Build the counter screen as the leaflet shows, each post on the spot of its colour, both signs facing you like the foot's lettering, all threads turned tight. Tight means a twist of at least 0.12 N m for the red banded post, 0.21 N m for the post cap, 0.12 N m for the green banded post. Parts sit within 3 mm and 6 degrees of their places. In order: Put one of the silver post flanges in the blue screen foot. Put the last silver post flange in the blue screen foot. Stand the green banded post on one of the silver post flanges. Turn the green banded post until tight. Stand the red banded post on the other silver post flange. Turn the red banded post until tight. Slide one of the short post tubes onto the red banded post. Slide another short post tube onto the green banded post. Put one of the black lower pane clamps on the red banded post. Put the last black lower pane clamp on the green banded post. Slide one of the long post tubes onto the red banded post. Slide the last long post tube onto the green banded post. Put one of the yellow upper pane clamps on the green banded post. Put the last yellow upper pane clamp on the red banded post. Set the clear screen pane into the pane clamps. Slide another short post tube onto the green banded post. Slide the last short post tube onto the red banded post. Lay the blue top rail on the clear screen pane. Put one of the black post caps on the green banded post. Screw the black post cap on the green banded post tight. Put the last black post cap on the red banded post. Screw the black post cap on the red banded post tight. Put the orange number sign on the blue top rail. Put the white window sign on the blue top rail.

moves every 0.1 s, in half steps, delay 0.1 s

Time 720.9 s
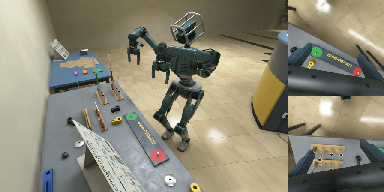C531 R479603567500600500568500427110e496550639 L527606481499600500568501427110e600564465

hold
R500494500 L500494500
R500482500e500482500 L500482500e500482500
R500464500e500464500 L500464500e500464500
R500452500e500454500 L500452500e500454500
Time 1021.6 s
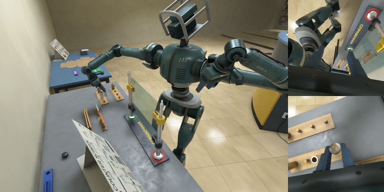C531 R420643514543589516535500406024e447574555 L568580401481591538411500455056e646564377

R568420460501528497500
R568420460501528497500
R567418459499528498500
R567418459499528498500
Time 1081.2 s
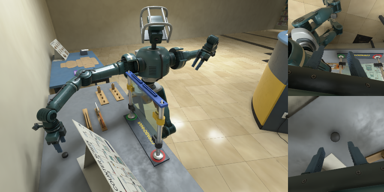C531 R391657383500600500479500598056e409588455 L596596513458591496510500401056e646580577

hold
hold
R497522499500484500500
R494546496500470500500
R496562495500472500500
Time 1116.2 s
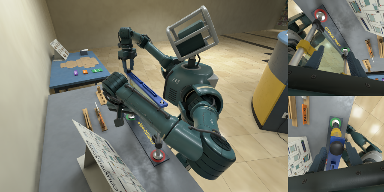C531 R477583466500600500556500583046e499552535 L485596370512591541404500528056e536571307

R501500502498390501500e501500502
R501500502497390499500e498504501
R501500502497388499500e503498501
R501500502498388501500e498504501
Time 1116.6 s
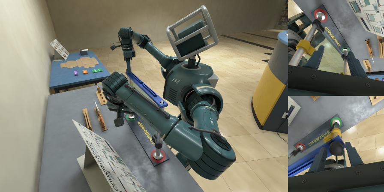C531 R477583466500600500477500597046e499552535 L485596370512591541404500528056e536571307

R501500502498390501500
R499502503498396501500e486522498
R498500501500434500500
R500500500500476500500
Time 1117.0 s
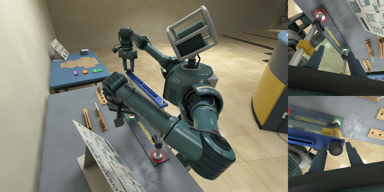C531 R477583467500600500416500555046e497555535 L485596370512591541404500527056e537571307

hold
hold
R500500500500500500496
hold
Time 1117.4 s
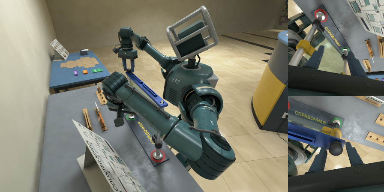C531 R477583467500600500414500551046e497556535 L485596370512591541404500528056e536571307

R500500500500500500496
R500500500500502500496
R500500500500502500496
R500500500500500500496
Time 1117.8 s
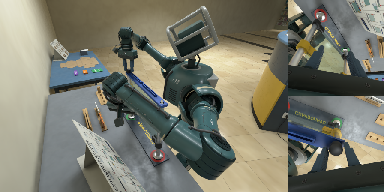C531 R477583467500600500414500551035e497556535 L485596370512591541404500528056e536571307

R500500500500500500496
R500500500500500500496
R500500500500500500496
hold
R500500500500506500496
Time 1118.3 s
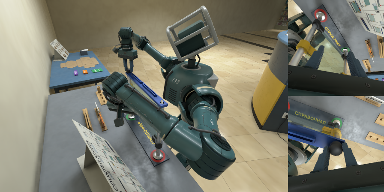C531 R477583467500600500414500551031e497556535 L485596370512591541404500528056e536571307

R500500500500544500500
R502500499502586499500e514478502
R501500497502608499500
R501500497502612499500e518474501
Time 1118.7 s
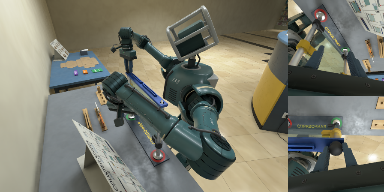C531 R477583467500600500442500582031e498554535 L485596370512591541404500528056e536571307

R500500496503612501500
R498500496503610501500e518474496
R498498496502610499500
R498498496502610499500e520472495
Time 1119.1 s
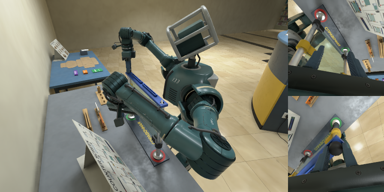C531 R477583467500600500521500598031e502548536 L485596370512591541404500528056e536571307

R498498496502610499500
R498498496504612498500e520470491
R497498497504612498500
R497498497502610499500e522470490
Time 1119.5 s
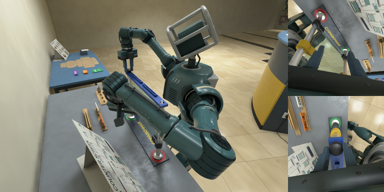C531 R477584466500600500586500552031e506543535 L485596370512591541404500528056e537571307

R497498497502610499500
R497498497502612499500e525470487
R497498497502612499500
R497498497502610499500e514484492
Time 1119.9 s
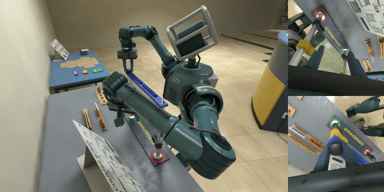C531 R476584467500600500596500473031e511537533 L485596370512591541404500528056e537571307

R496498500502610499500
R496498500502612499500e504496498
R497498499502612499500e495506502
R498498501502610499500
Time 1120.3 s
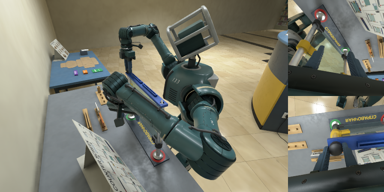C531 R476584467501600500546500411031e513535532 L485596370512591541404500528056e536571307

R498498501503610501500e503498501
R498498501503612501500e497504503
R500498500502612499500e498502501
R500498500502612499500e502498499
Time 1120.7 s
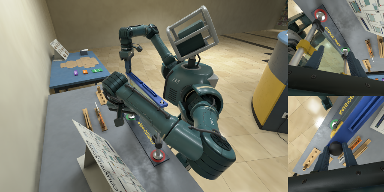C531 R476584467500600499467499406031e513535533 L485596370512591541404500528056e536571307

R500498500504610498500e498502501
R503498501504610498500
R502498499504612498500e503496497
R502498499504604498500
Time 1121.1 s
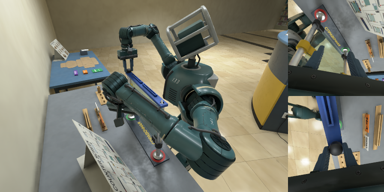C531 R476584467500600500409500460031e514535533 L485596370512591541404500528056e536571307

R502498499502566499500
R502498499500524500515
hold
hold
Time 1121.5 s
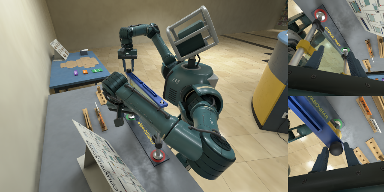C531 R477583467499600500400499498041e515534532 L485596370512591541404500527056e536571307

R500500500
R500500500502494499500
R500500500500456500500
R498500501498414501500
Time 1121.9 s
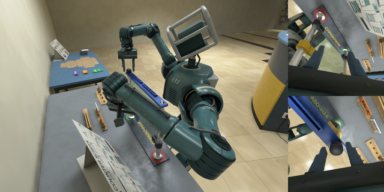C531 R477583467500600500400500493046e515534532 L485596370512591541404500528056e536571307

R496502502497392499500e475528512
R496502502500388500500
R497500499498390501500
R498500501498390501500e476526506
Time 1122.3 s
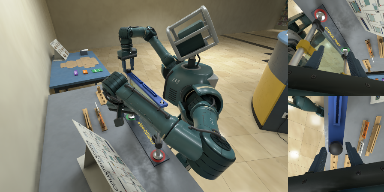C531 R476583467500600500434500425046e510539534 L485596370512591541404500528056e536571307

R498500501498390501500
R499500498500388500500e480522500
R499502498500388500500
R499502498498388501500
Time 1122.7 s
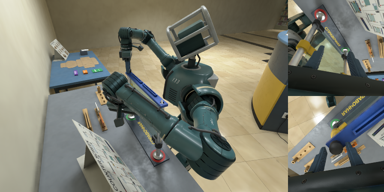C531 R476583467500600500510500401046e505545535 L485596370512591541404500527056e537571307

R499500498497390499500e480522500
R500500500499390498500
R501500497498390501500
R501502497498390501500e486516498
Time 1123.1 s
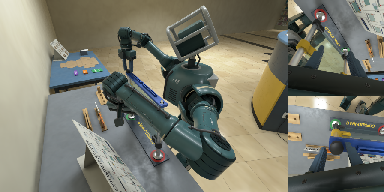C531 R476583466500600500579500439046e500550535 L485596370512591541404500528056e536571307

R502500499498388501500e497502499
R502500499498388501500e499498498
R502500499498390501500e502498499
R502500499498390501500e499502498
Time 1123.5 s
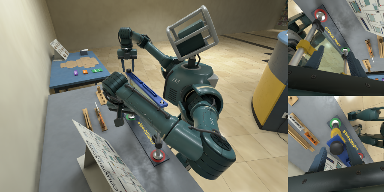C531 R476583466500600500599500517046e498552535 L485596370512591541404500528056e537571307

R502500499498388501500e500500500
R503500501500388500500e498502501
R503500501498390501500e500500500
R501500502497390499500e500502500
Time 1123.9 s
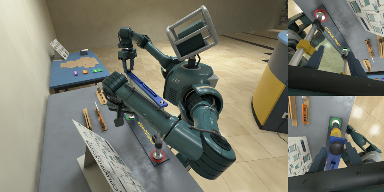C531 R477583466500600500555500584046e498552535 L485596370512591541404500528056e536571307

R501500502497390499500e503498501
R501500502498388501500e503496503
R501500502498388501500e501500502
R501500502498388501500
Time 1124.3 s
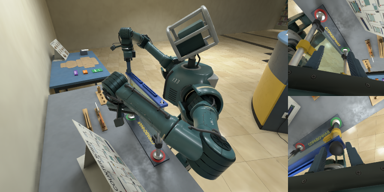C531 R477583466500600500477500597046e499552535 L485596370512591541404500528056e536571307

R499500503498388501500e487520499
R499500503498396501500
R501500502500434500500
hold
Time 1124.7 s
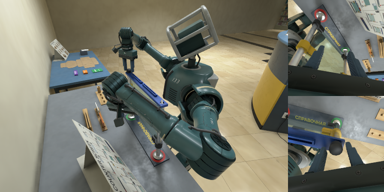C531 R477583467500600500416500554046e496556535 L485596370512591541404500528056e536571307

hold
hold
R499502498499500498500
R499502498499500498496
hold
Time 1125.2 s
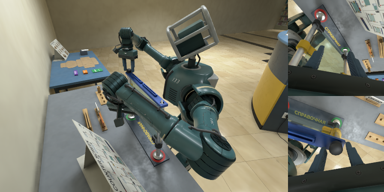C531 R477583467500600500414500550046e496557535 L485596370512591541404500528056e537571307

R500500500500500500496
R500500500500500500496
R500500500500500500496
R500500500500500500496
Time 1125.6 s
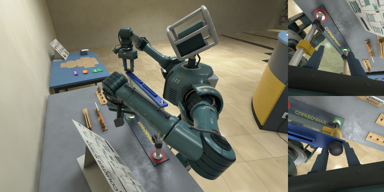C531 R477584467500600500414500550038e496557535 L485596370512591541404500528056e537571307

R500500500500500500496
R500500500500500500496
R500500500500500500496
hold
R500500500500508500496
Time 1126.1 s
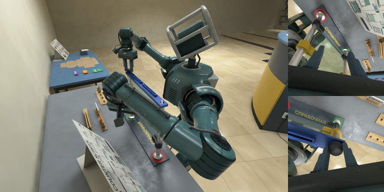C531 R477584467500600500414500550031e496557535 L485596370512591541404500528056e537571307

R501500497500546500500e510486502
R501500497500586500500
R500500496502606499500e519474502
R500500496502610499500
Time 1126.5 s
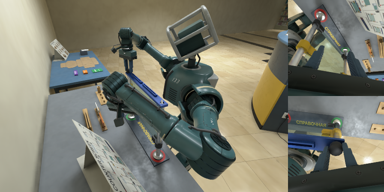C531 R477584467500600499434501575031e497555536 L485596370512591541404500528056e536571307

R500500496503612501500e519474498
R498500495503612501500
R498500495503610501500e518472496
R498498495503610501500
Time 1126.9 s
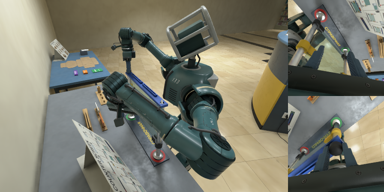C531 R477584467500600499510501599031e501550536 L485596370512591541404500528056e536571307

R498498495502612499500e519470494
R498498495502612499500
R496498495502610499500e520472491
R496498495502610499500
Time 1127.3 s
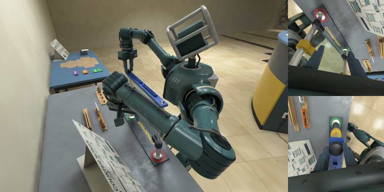C531 R477584466499600499579501561031e505544535 L485596370512591541404500528056e537571307

R496498495502612499500e523470487
R496498495502612499500
R497498497502612499500e525470487
R497498497502610499500
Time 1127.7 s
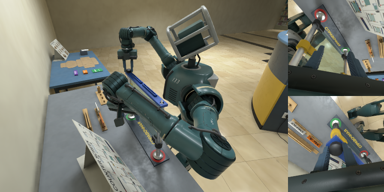C531 R476584466499600500599501484031e510538534 L485596370512591541404500528056e536571307

R497498497502610499500e510486493
R497498497500612500500e502496499
R497498499500612500500e501500502
R497498499500610500500e501500502
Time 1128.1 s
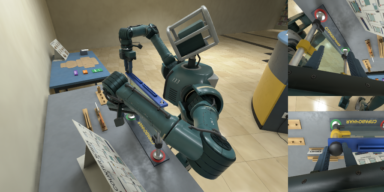C531 R476584467500600501555501417031e513535532 L485596370512591541404500528056e536571307

R497498499502610499500e500500500
R497498499503612501500e500500500
R498498501503612501500e500500500
R500498500503612501500e500500500
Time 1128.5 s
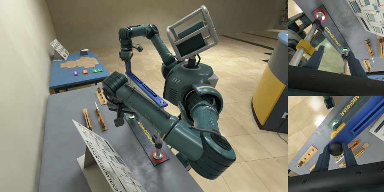C531 R476584467501600500478500403031e513535533 L485596370512591541404500528056e537571307

R500498500502612499500e502500499
R502498499502614499500e502500499
R502498499502614499500e500500500
R501498497502606499500
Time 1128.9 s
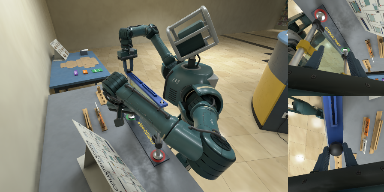C531 R476584467500600500414500449032e513535533 L485596370512591541404500527056e537571307

R501498497502566499500
R501498497502528499500
hold
R500498500500502500500
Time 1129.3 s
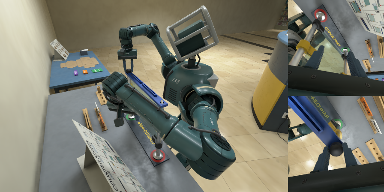C531 R477584467501600500400501497031e514534532 L485596370512591541404500528056e536571307

R500498500500500500515
hold
hold
hold
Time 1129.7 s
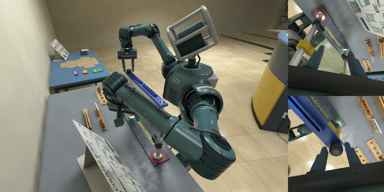C531 R477584467501600500400501497046e514534532 L485596370512591541404500528056e536571307

R501502502500494500500
R501502502498460501500
R498500501498424501500
R496500502497406499500
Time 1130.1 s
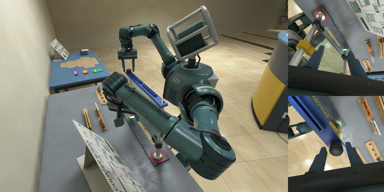C531 R477584467500600500401500486046e513535533 L485596370512591541404500528056e536571307

R498500501497402499500
R498500501498400501500
R498500501498408501500e484518503
R499502498500442500500
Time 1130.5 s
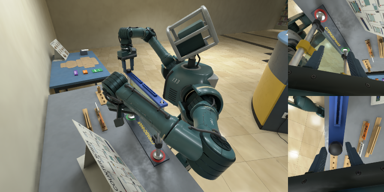C531 R476584467501600500435500424046e508541535 L485596370512591541404500527056e537571307

R499500498500478500500
hold
R500500500500502500496
hold
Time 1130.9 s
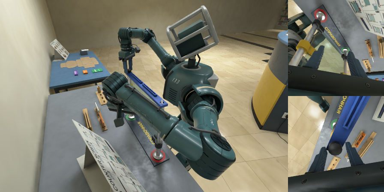C531 R476584467501600500457500410046e506543535 L485596370512591541404500527056e537571307

R500500500500500500496
hold
R500500500500500500496
hold
